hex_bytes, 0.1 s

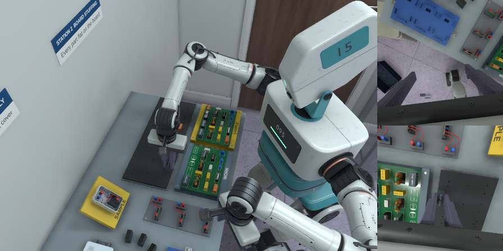R -73 981 658, -1 100 -1, -97 -1 25, 16. L 121 849 319, 0 100 0, -34 0 94, 128. Base. Camera 1040, 0 75 66, 100 0 0

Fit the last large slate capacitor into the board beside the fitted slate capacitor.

7C66F1807800800800E9C800800800800800800000800800800
